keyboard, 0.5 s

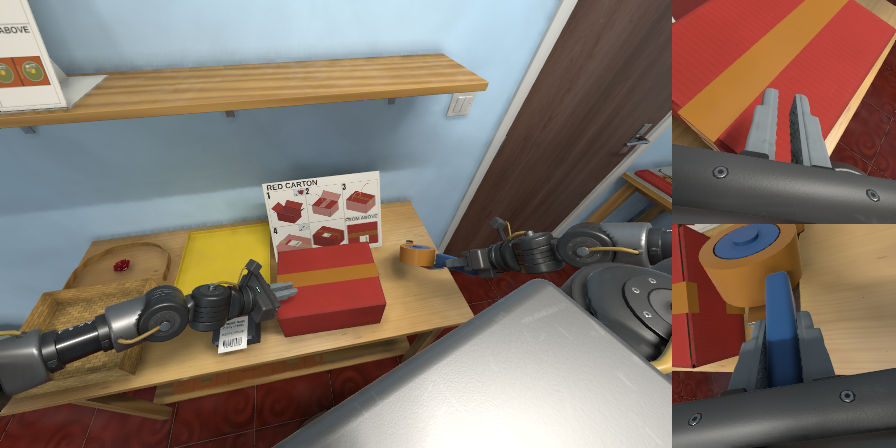R 332 600 395, -41 81 41, 91 32 28, 22. L -121 615 322, 64 59 49, 61 0 -79, 12. Base. Head -28 48. Camera 822, 0 74 67, 100 0 0

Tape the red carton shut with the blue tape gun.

R> d10 f46 w4 i14 e5 l3 x21 L> a3 r1 e1
